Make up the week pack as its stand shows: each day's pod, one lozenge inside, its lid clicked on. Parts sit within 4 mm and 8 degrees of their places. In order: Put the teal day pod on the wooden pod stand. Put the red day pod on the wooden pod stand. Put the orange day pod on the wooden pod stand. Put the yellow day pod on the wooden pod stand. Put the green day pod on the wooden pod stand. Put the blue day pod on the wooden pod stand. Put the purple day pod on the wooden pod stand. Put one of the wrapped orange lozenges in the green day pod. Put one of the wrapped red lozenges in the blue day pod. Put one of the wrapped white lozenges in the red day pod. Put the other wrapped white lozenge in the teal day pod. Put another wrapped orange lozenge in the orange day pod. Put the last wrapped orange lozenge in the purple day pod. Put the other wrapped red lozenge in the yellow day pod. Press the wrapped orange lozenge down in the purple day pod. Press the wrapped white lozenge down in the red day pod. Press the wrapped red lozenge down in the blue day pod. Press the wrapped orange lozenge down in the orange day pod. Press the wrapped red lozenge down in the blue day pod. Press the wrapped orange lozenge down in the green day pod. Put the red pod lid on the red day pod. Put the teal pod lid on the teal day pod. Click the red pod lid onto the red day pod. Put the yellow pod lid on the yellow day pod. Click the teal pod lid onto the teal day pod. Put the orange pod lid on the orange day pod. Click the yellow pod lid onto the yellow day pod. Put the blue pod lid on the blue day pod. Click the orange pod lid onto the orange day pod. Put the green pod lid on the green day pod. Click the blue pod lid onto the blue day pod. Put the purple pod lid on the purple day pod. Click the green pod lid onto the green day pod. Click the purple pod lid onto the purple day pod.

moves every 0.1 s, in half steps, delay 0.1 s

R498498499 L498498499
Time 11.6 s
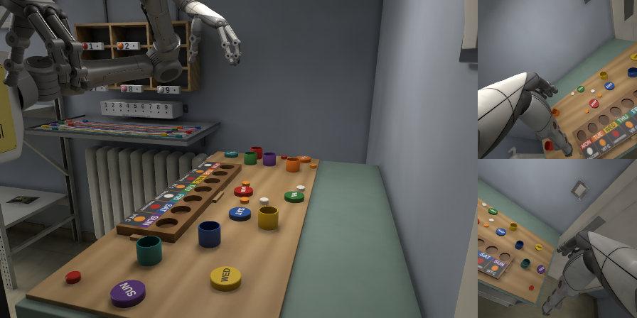C516 R431510380500600500593500464104t509490633i525612635m507613635r489613631e364489320 L483504489500600500407500535103t509510633i525388635m507387635r489387631e435507564

B502505501
B506518504
B511531507
B513538509
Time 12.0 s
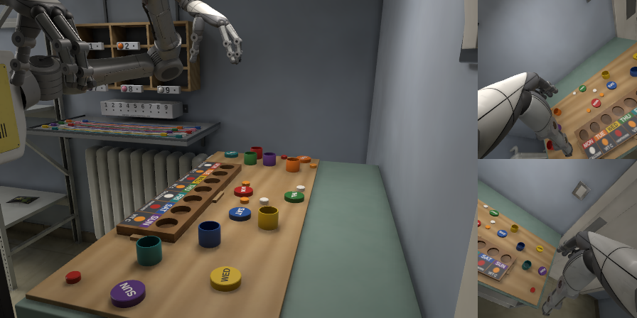C516 R435509385500600501594500465104t509490633i525612635m507613635r489613631e370489326 L486503494500600501406500534103t509510633i525388635m507387635r489387631e439507571

B512535509
R497498503 B508522506
hold
hold
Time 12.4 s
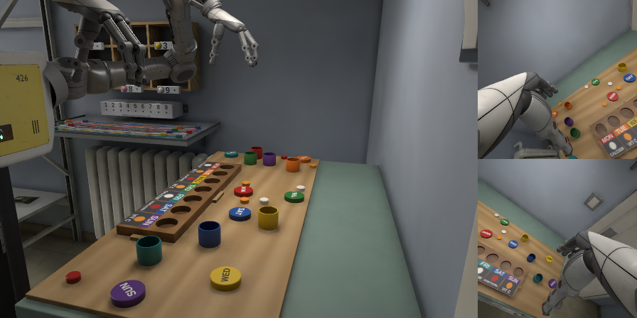C516 R446510400499600499595501467104t509490633i525612635m507613635r489613631e380489335 L495505509499600499405499532103t509510633i525388635m507387635r489387631e444507582

hold
hold
hold
hold
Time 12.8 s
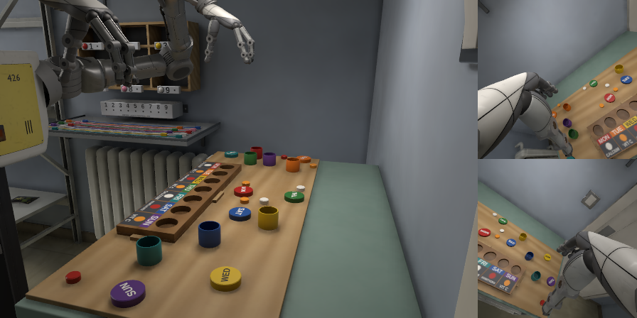C516 R444510397500600500594500467104t509490633i525612635m507613635r489613631e380489335 L493504507500600500405500533103t509510633i525388635m507387635r489387631e444507581

L496498501
hold
hold
hold
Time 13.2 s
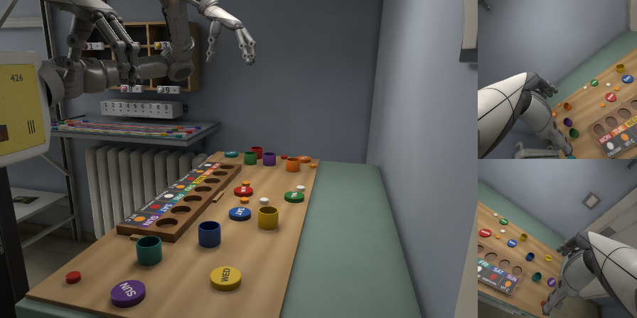C516 R444509397500600500594500467104t509490633i525612635m507613635r489613631e380489335 L493504507500600500406500533103t509510633i525388635m507387635r489387631e444507582

hold
Lr500507501
Lr499535497
Li501500500r499565471
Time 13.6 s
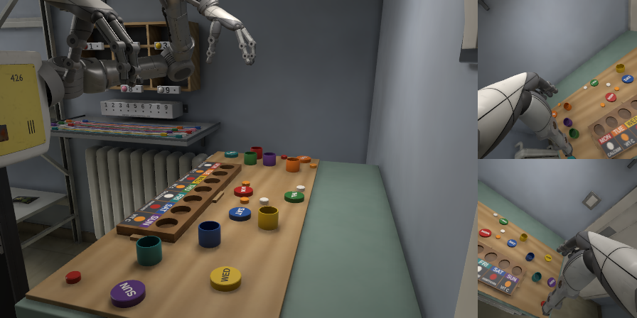C516 R445510397500600500594500467104t509490633i525612635m507613635r489613631e380489335 L493504507500600500405500533103t509510633i525388635m507387635r488399632e444507582

Lr500557448
Lr500530446
Lr501507473
Lr501501493
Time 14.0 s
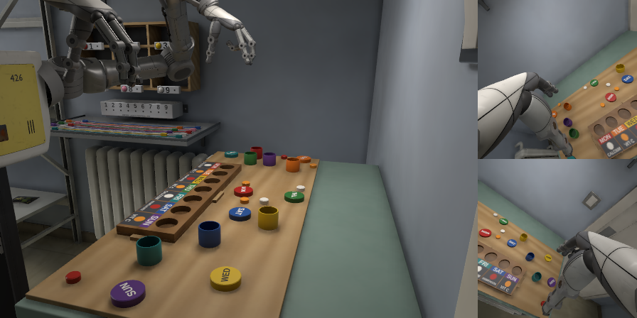C516 R444509397500600500594500467104t509490633i525612635m507613635r489613631e380489335 L493504507500600500405500533103t509510633i526388635m507387635r489456576e444507582

Lr501500496
hold
Rr500493501
Rr499465497
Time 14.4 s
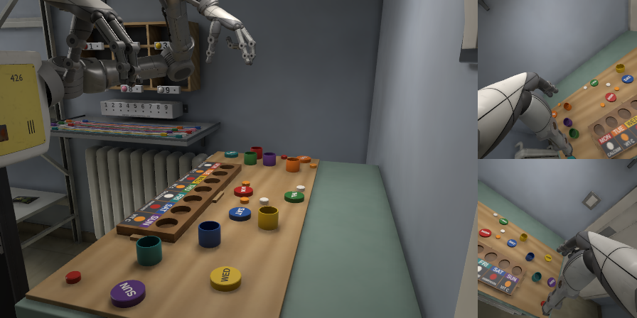C516 R444509397500600500594500467104t509490633i525612635m507613635r489612632e380489335 L493504507500600500405500533103t509510633i526388635m507387635r489456572e444507582

Ri501500500r500435471
Rr500443448
Rr503470446
Rr501494472
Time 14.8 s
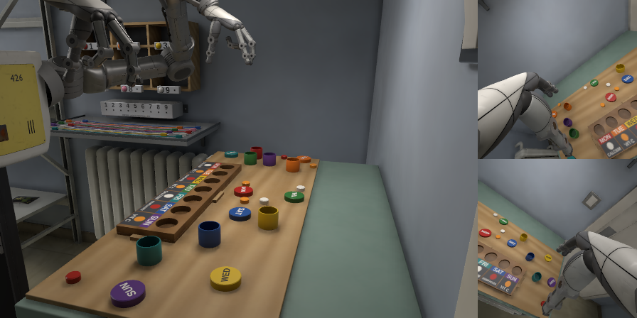C516 R444509397500600500594500467104t509490633i526612635m507613635r489544583e380489335 L493504507500600500405500533103t509510633i526388635m507387635r490456572e444507582

Rr500498492
Rr500500496
R499502498t501505501i500496501m500497500 L499502502t501495501i500504501m500503500
R506508492t501508501i500493501m500493500e495500497 L503508510500498500500t501492501i500507501m500507500e493498510
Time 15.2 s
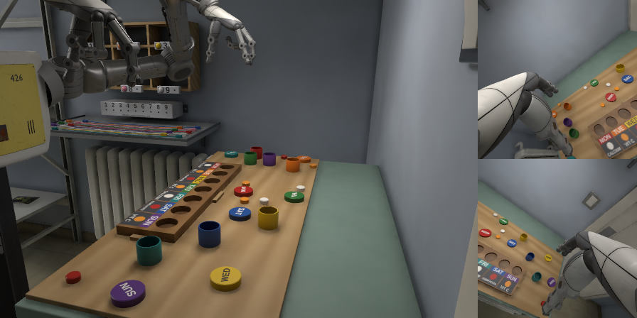C516 R445510397500600500594500467104t509491633i526611635m507612635r489543572e380489335 L493504507500600500405500533103t509509633i526389635m507388635r490456572e444508582

R516518485500498500500t502511500i500491500m500490500e488498493 L513520521500494500500t502489500i500510500m500510500e480492525
R526530474t502510500i500490500m500490500e486508489 L523534537500490500500t502490500i500510500m500511500e472498533
R537542464499498498500t502510500i500490499m500490500 L532548551499486498500t502491500i500510500m500510500
R550554456499496498500t502509500i500490500m500489500 L539558561499482498500t502491500i500510500m500510500
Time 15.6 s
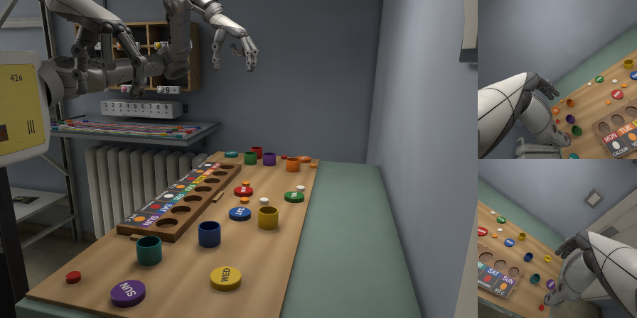C516 R451516392500600500595500469079t511504634i526598636m506600635r489544571e377491333 L498512515500600500403500526078t511496634i526402636m506401635r490456572e438508589

R552560456500496500500t502510500i500490500m500489500 L545566566500482500500t502490500i500510500m500511500
R544562460499496498500t502510500i500495500m500489500 L545566568500482500500t502490500i500510500m500511500
R533562471t501504500i500495500m500495500 L543564569501480498500t500497500i500500499m500502500r500500499e478530523
R518562482499498498500t500503500i500495500m500496500 L540564565501480498500t500501500i500500499m501500500r499500500e484538517
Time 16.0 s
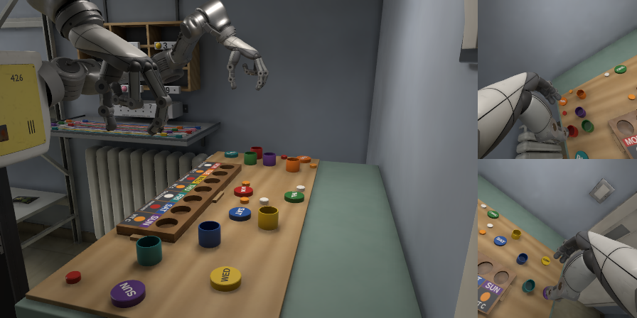C516 R461530384500600500596500471056t513515634i526589636m506587635r489544571e377499330 L509527530500600500401500512056t513485634i526413636m506413635r490456571e431513596

R507564490t500501500i500498500m500499500 L536566560500484500500t500499500i500502500m500502500
R501564496t500506499i500497499m500496499r500500498 L531568547500488500500t500499500i500502500m500502500
R498562501t500501500i500499500m500499500r500499500 L520566532501490498500t500494499i500503500m500503499r501500499
R498560499t500502500i500497500m500498500r500499500 L508566514t500498500i500502500m500502500r501500500
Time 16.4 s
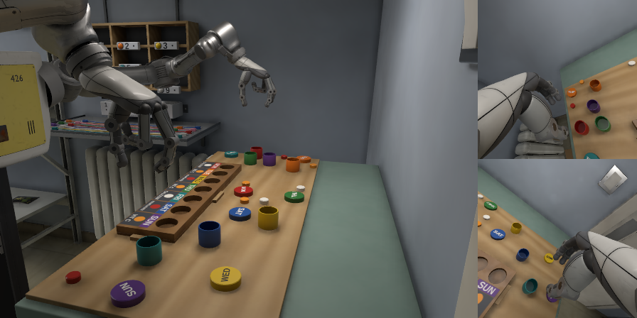C516 R463544383500600499596500472050t513519633i526585635m506584635r489544570e376506329 L516542541500600500400500502054t513485634i526414635m507414635r489456571e427519599

R496562499t500498500i500500501m500501500r500500501 L499566504t500498500
R496562499t500499500 L498566501t500494500i500504500m500504500r500500498
R498562499i500501500 L498564499t500500501i500501500m500501500r499500500
R498562499 L498566499t500501500r500500501
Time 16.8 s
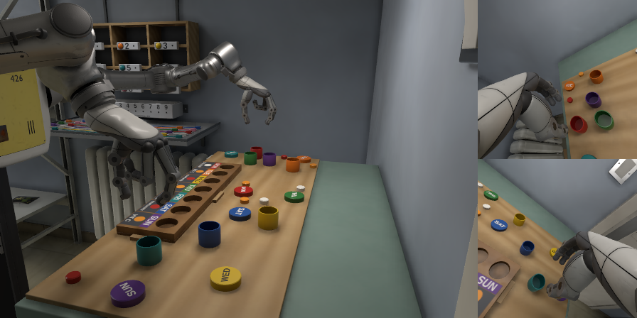C516 R462558383500600499596500472052t513517634i526585636m506585635r489543571e376513328 L516557542500600500400500501046t514480634i526417635m507417635r489456570e425526601

R498558499 L498562499i500498500m500498500r500500501
R498550499 L496554499i500499500
R498538499 L496542499
R496524499 L498528499
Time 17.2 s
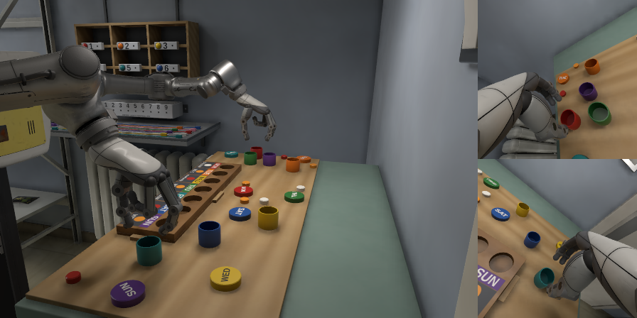C516 R463570383500600499596500472052t513517634i526585636m506585635r489543571e375519328 L516569542500600500400500501051t513483634i526416635m507415635r489456571e424532601

R498512501 L498514499
R498504501
hold
hold
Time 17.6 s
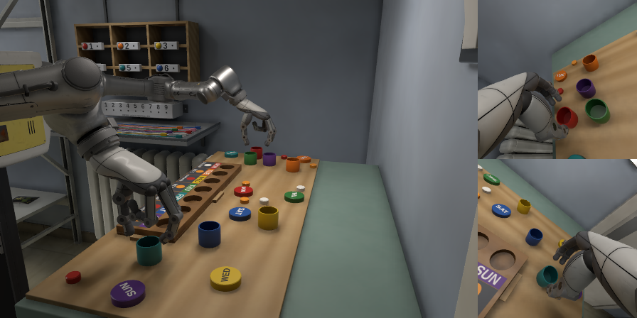C516 R462572383500600499596500472052t513517634i526585636m506585635r489543571e376520328 L516572542500600500400500501051t513483634i526416635m507415635r489456571e424533601

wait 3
R498496499 L496496501
L496494501
hold
hold
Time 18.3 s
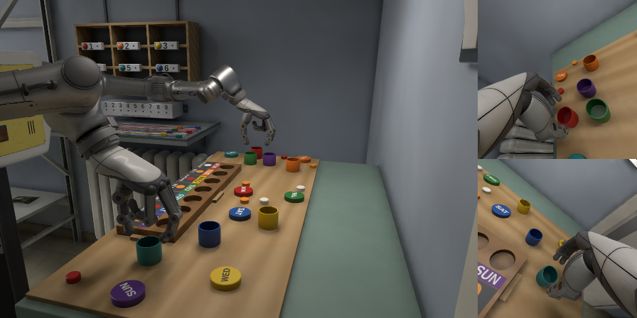C516 R462571383500600499596500472052t513517634i526585636m506585635r489543571e375519328 L516571542500600500400500501051t513483634i526416635m507415635r489456571e423532601

hold
R498514499 L498514499
R498530499t500501501i500498500m500499501 L498528499t500498500i500502500m500501500
R498530499t501505501i500495500m500496501 L499530498t501495500i500505500m500505500
R498522499t501505500i500495500m500495500 L498522499
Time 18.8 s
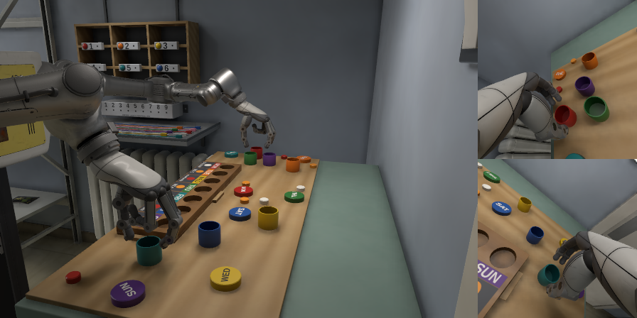C516 R462576383500600500596500472051t513517634i526584636m506585635r489543571e375522328 L516575542500600500400500501049t513482634i526417635m507416635r489456571e423535601

R496512499t501505500i500494500m500494500 L496512499t501496500i500505500m500505500
R496504499t501505500i500494500m500494500 Lt501497500i500505500m500505500
Ri500494500m500495500 L498498501t500497500
Rt500499500i500499500m500494500 Lt500497500i500505500m500505500
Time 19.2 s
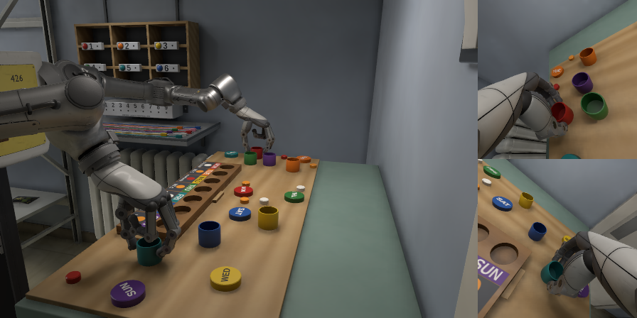C516 R462578383500600499596500472038t514523634i526577636m506577636r489543571e375523328 L516578542500600500400500501038t514477634i526423635m507422635r489456571e423536601

Rm500494500 Lt500501500i500499500m500505500
Rt501505499i499497499m500499499 Lt500499500i500501500m501500500
Rt501512498i499494499m500499499r500500498 Lt500494499i499502499m500501499r500500499
R498496501t501510498i500496499r500500497 L498494499t501490499i499505499m500502499r500500497
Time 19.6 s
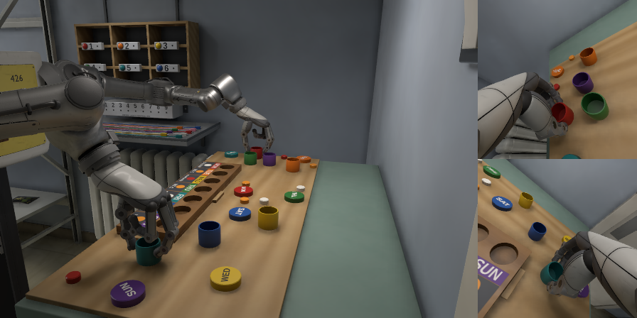C516 R462578383500600499596500472037t514522634i525576635m506575636r489543571e375523328 L516578542500600500400500501038t514478634i526424635m507424635r489456571e423536601

R501482510t501510498i500495499m500497499r500500497 L498480499t501492499i499503499r500500497
R503468524502496499500t501509499r500500497 L497462497t500492499i500504500r500500497
R509460552500492500500t501509499i499494499r500500497 L491446490t500493499m500503499r500500497
R514462577500490500500t501509499m500496499r500500497 L483442478500504500500t500493499i500505499m500504499r500500497
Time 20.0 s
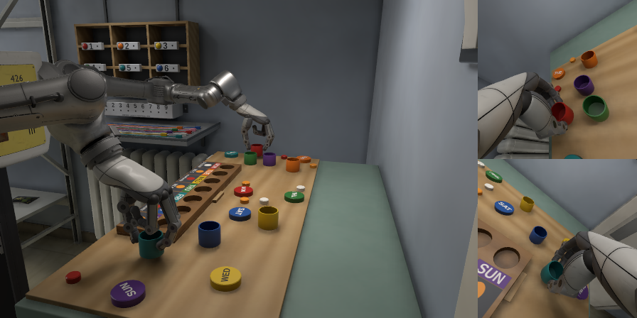C516 R463574387500600500596500474036t514524634i526576636m506575636r489544567e380521330 L516573541500600500400500501036t514476634i526424636m507424635r489456568e424533601

R518476595500488500500t501509498r500501497 L472458454500510500500t500492499r500500497
R520490603500488500500t501510498i499493499r500501497 L458478427500514500500t500492499r500499497e520500484
R523498606500488500500t501511498r500501497 L447492411500518500500t500491498r500499497e523512479
R521500606502486499500t501511498m500496498r500501497 L441496405500520500500t501490498i499505499r500499497e528518473
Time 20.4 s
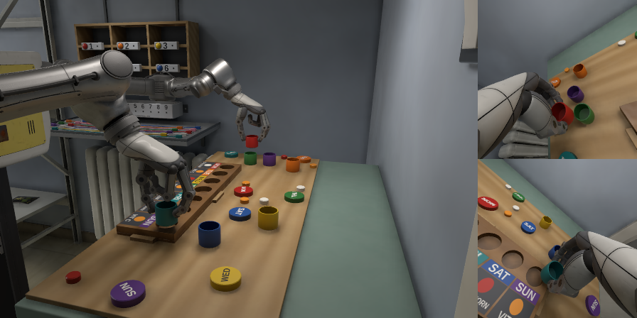C516 R468570408500600499598500482035t514524634i526576636m506575636r489544563e395520342 L509565529501600500400501509035t514476634i526425635m507425635r489456564e427532598

R518498605502486499500t501512497m500495498 L440498401499518502500t501489498m499504499r500499498
R518496603499486498500t501512497r500501498 L442498402499518502500t501489498r500499498
R518498589499488498500t501512498r500501499 L448508415500518500500t501489498r500499499
R512500569501492498500t501512498i499492498r500501499e536514550 L457520431500514500500t501490498r500499499
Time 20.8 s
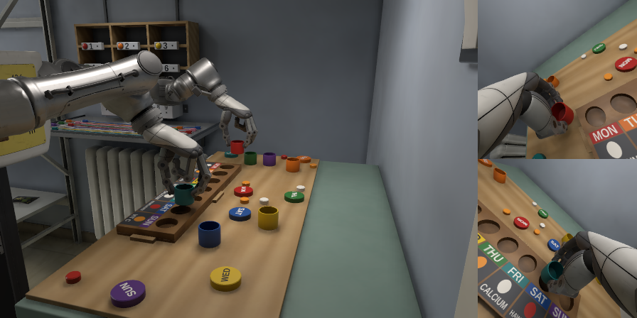C516 R473570431500600499600500493035t514524634i526576636m506575635r489546561e408521357 L497566508500600500403500523035t514476634i526424635m506425635r489454561e433537591

R506506542502494499500 L472526456498508501500t500490498
R501512516 L486526479498504501500t500490498
R497510503t501512498 L494516493t500490498
R498502499501500498500t501512498 Lt500490498
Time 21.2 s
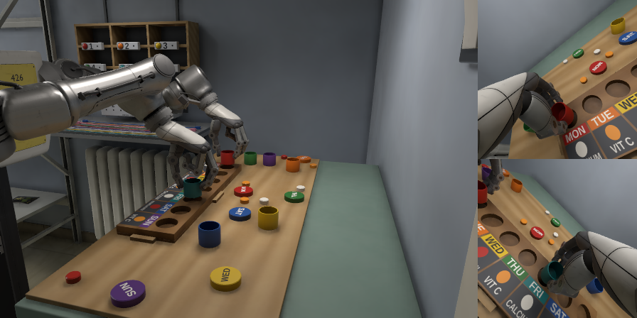C516 R474572439499600500600501496035t514524634i526576636m506575635r489546560e411523361 L492572501500600500404500528035t514476634i526424635m506425635r489454560e435542589

Rt501513498 Lt500490498
Rt501513498i499493499 Lt500490498
Rt501513498 Lt500490498
R496500499t501513498 L496498499t500490498
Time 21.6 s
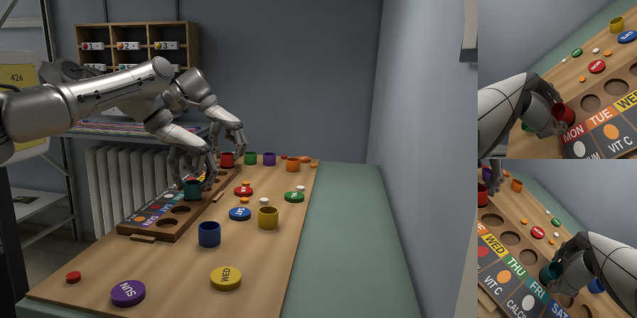C516 R474572439500600500600500496035t514524634i526576636m506575635r489546560e410523361 L492572501500600500404500528035t514476634i526424635m506425635r489454560e435542589

R494502500t501512497 L494500500t500490498
R496506499t501512497 L494506500t500490498
R498510499t501512497 L496510499t500490498
R498514499t501512498 L498514499t500490498
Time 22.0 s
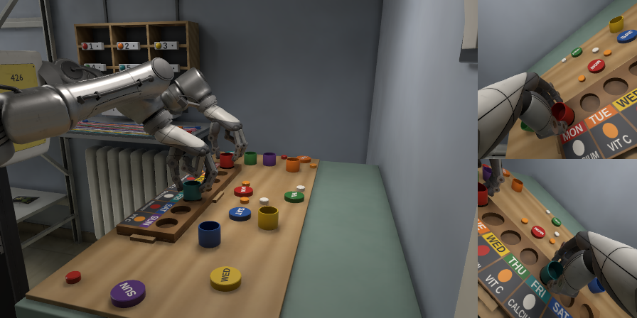C516 R474573439500600500600500496035t514524634i526576636m506575635r489546560e410524360 L492573501500600500404500528035t514476634i526424635m506425635r489454560e434543589

R498516499t501509498i499494498m500497499 L498516499t500492499i499504500
R498510499t500503500i500498500m500499500 L498512499t500497500i500501500m500501500
R498504499t500499500i500501500m500501500 Lt500501500i500500499m500499500
Li500499500
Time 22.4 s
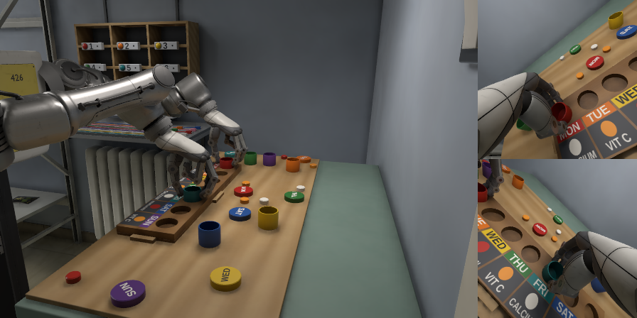C516 R474576439500600500600500496036t514523634i526576636m506575635r489546560e410526360 L492576501500600500404500528036t514477634i526424636m506424635r489454560e433545589

R496496499i500501500m500501500 Lt500501500i500499500m500499500
R496480499t500499500i500501500m500501500 L498484501i500499500m500499500
R499466498t500497500i500503500m500503500 L500470500t500503500i500497500m500497500
R510462491500502500500t499494500i500507500m500507500r500499503 L506460500t499506500i500494500m500493500r500501503
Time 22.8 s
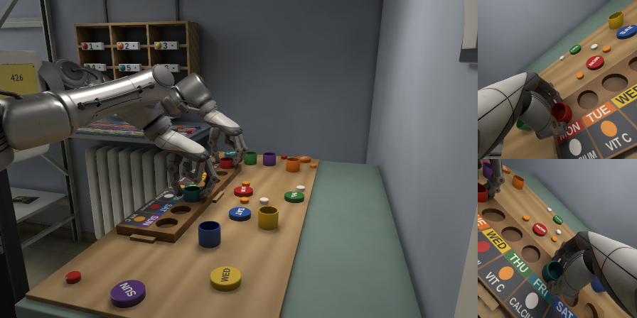C516 R474574439500600500600500496039t514522634i526578636m506577635r489546560e410524360 L492574501500600500404500528039t514478634i526422635m506423635r489454560e434543589

R526466482i500507500m500507500r500499506 L517462501500498500500t499505500i500494500m500493500r500501506
R553478468500504500500r500499506 L543474504500496500500r500501506
R574492453500506500500t500499500r500499506 L569490507500494500500r500501506
R588500445500506500500i499500500r500499505e508510514 L586498508500494500500r500501505
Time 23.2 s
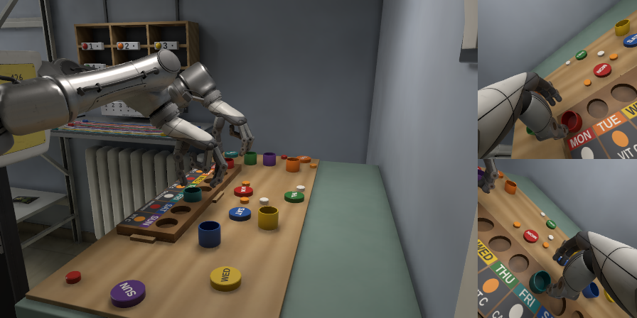C516 R483568434500600500600500494052t513517634i526585636m506584635r489545566e411520361 L499568502500600500404500526051t513483634i526416635m506415635r489455566e438540586

R594500443500506500500r500499504 L595500510502492499500m501500500r500501504
R593500441499508498500 L597498511501492498500
R590498444499508496500r500499501 L596496513499492498500r500501501
R577500450501506498500 L595496512499492498500
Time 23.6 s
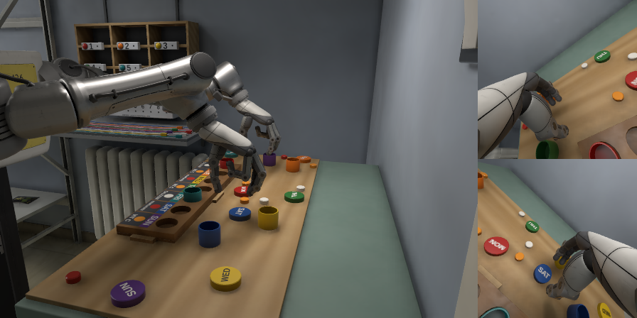C516 R504568422499600500599501488052t513516634i525585636m506584635r489544571e414521366 L520568504499600500402499521051t513483634i526416635m507415635r489456571e444540578

R563504459501504498500r500500501 L593498510501492496500
R538512474 L578500508501492496500
R516518489499502496500 L559504508
R501512498 L532510503
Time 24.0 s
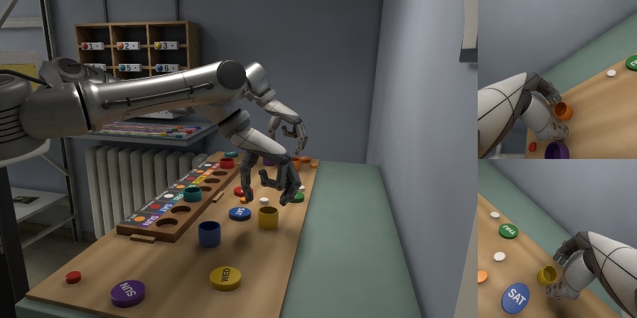C516 R516571414499600500599501486052t513517634i525585636m506584635r489544571e416522371 L540569506499600500401499516051t513483634i526416635m507415635r489457571e450540568

L511516501501498498500
L500510500
hold
hold
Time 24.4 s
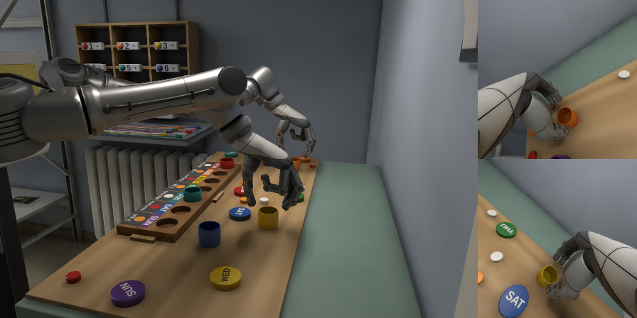C516 R516572414500600500599500485052t513516634i525585636m506584635r489544572e416522371 L543571507500600500401500515051t513483634i526416635m507415635r489457571e451541567

L498514499e499504498
L498528499t500498500i500502500m500502500
L498528501t501494500i500505500m500505500
L498520499m500505500
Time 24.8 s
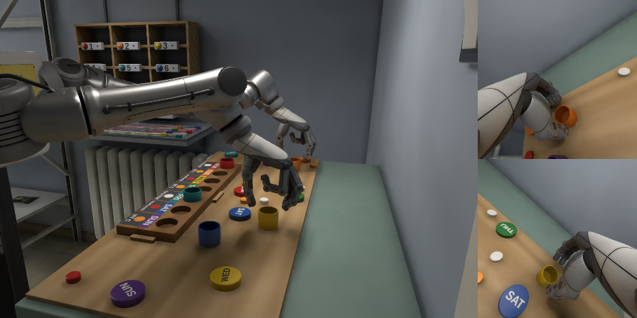C516 R516572414500600500599500485052t513516634i525585636m506584635r489544572e416522371 L543576507500600500401500515050t513483634i526417635m507416635r489457571e450543567

L498510499t501495500i500505500m500505500
Lt501495500i500505500m500505500
L496498499i500505500m500505500
Lt500500499i499500500m500505500
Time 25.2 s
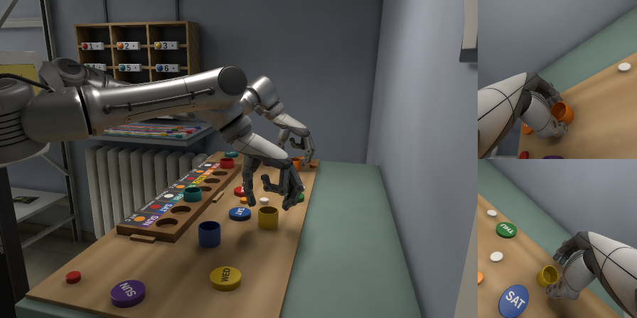C516 R516572414500600500599500485052t513516634i525585636m506584635r489544572e416522371 L543578507500600500401500515037t514477634i526423635m507423635r489457571e450543567

L498498499t500498500i500501500m500501500
Lt501493499i500503499m500502499r500500499
Lt501487498i500505499m500503498r500500497
R498498499 L495496497t501490498
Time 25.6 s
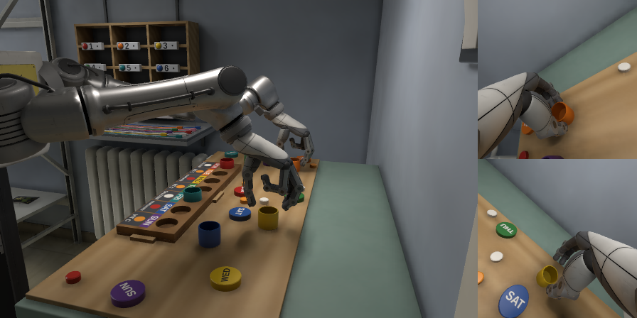C516 R516572414500600500599500485052t513516634i525585636m506584635r489544572e416522371 L543578507500600500401500515036t514477634i526423635m507424635r489457570e450543567

L486484494t501491498r500500497
L472470491500502500500t501491498i499505499m499504499r500500497
L451454481500504500500t501491498r500500497
L429444473500504500500t501490498i499506499r500500497
